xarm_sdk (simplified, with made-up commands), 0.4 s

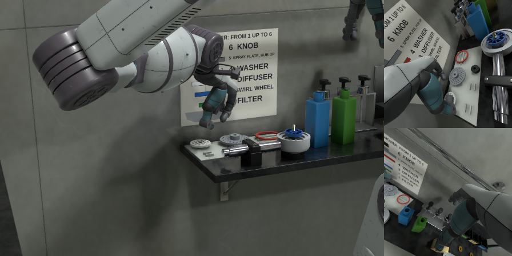R 528 -278 272, 0 0 -100, 100 0 0, 119, tips 21 -14 152, 30 130 154, 6 130 155. L 619 105 68, 16 12 -98, -62 79 -1, 33, tips 24 -22 136, 24 -95 138, 9 -54 93. Camera -813 755 532, 89 -36 -29, -38 -92 -2
right.set_servo_cartesian([527.9, -278.2, 272.0, 180.0, 0.0, 90.0])
right.set_gripper_position(850)
right.move_thumb(21.3, -13.6, 151.9)
right.move_index(30.0, 129.6, 153.6)
right.move_middle(5.7, 130.3, 154.5)
left.set_servo_cartesian([618.7, 104.8, 68.3, -179.7, 11.8, -142.0])
left.set_gripper_position(233)
left.move_thumb(23.6, -21.7, 136.5)
left.move_index(23.6, -94.9, 138.3)
left.move_middle(8.5, -54.4, 93.0)

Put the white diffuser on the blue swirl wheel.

right.set_servo_cartesian([528.1, -278.5, 271.8, 180.0, 0.0, 90.0])
left.set_servo_cartesian([646.4, 135.9, 53.4, -179.7, 13.8, -146.1])
left.set_gripper_position(231)
left.move_thumb(23.0, -21.9, 136.4)
left.move_index(23.4, -94.6, 138.3)
left.move_middle(8.5, -54.4, 93.1)
